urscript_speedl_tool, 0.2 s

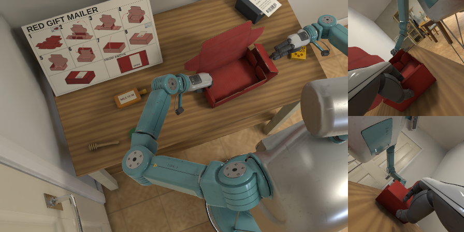R 388 1303 622, -73 59 -35, -53 -81 -25, 15, tips 15 25 124, 15 68 126, 6 44 74. L 128 1315 501, 24 96 12, -87 26 -41, 0, tips 16 -36 124, 16 -54 124, 6 -46 63. Base. Camera 2139, 1 96 29, 100 -1 0

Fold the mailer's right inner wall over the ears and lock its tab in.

speedl(in_tool([-0.014, 0.044, 0.065, 0.00, 0.05, -0.04]), a=5) # right
rq_move(214) # right
set_thumb([0.000, 0.000, 0.000]) # right
set_index([0.000, 0.000, 0.000]) # right
set_middle([0.000, 0.000, 0.000]) # right
speedl(in_tool([0.000, 0.000, 0.000, 0.00, 0.00, 0.00]), a=5) # left
rq_move(255) # left
set_thumb([0.000, 0.000, 0.000]) # left
set_index([0.000, 0.000, 0.000]) # left
set_middle([0.000, 0.000, 0.000]) # left
set_base([0.000, 0.000, 0.00])
